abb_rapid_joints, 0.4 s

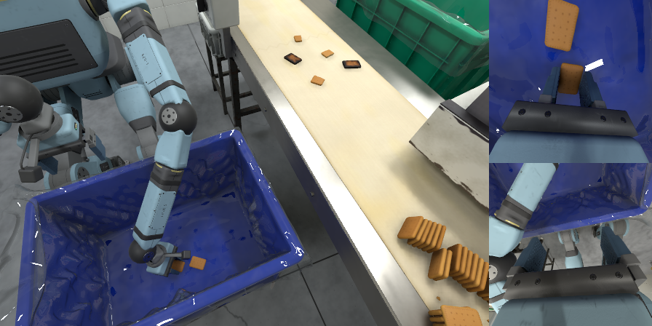R joints 82 4 -78 93 -97 101 -92, 502 97 859, 0 0 -100, 0 -100 0, 94. L joints 63 9 -114 50 64 -59 118, 677 164 403, 17 27 -95, 85 -53 0, 35. Torso joints 91. Camera 928 360 1301, -52 16 -84, 34 94 -3
T_ROB_R: MoveAbsJ [82.4,3.9,-78.3,93.3,-97.1,101.5,-92.1], vmax, fine, tool0;
T_ROB_R: g_MoveTo 94.0;
T_ROB_L: MoveAbsJ [63.5,9.4,-114.0,49.8,64.4,-59.1,117.6], vmax, fine, tool0;
T_ROB_L: g_MoveTo 35.4;
Set_torso [90.9];

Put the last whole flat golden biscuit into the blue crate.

T_ROB_R: MoveAbsJ [82.3,3.9,-78.4,93.3,-97.1,101.4,-92.2], vmax, fine, tool0;
T_ROB_L: MoveAbsJ [63.4,9.3,-114.0,49.7,64.4,-59.0,117.6], vmax, fine, tool0;
T_ROB_L: g_MoveTo 60.4;
